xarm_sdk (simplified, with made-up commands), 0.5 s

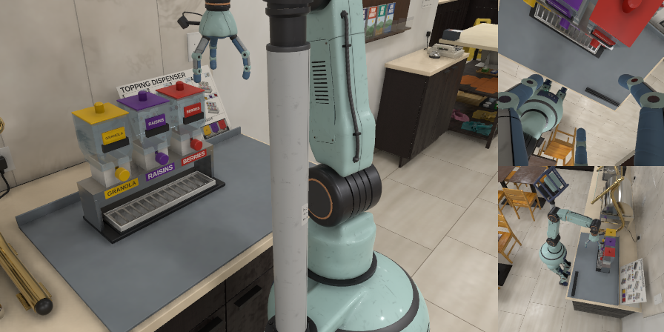R 414 -75 415, 1 0 -100, 1 -100 0, 124, tips 0 -70 146, 60 35 147, -60 35 146. Base. Camera -340 590 698, 61 -63 -49, -71 -70 1
arm.set_servo_cartesian([413.7, -75.3, 415.4, 180.0, -0.6, 0.6])
arm.set_gripper_position(739)
arm.move_thumb(0.0, -70.1, 146.4)
arm.move_index(60.4, 34.9, 146.9)
arm.move_middle(-60.2, 34.9, 146.4)
base.move(0.0, 0.0, 0.0)

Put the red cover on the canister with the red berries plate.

finish()
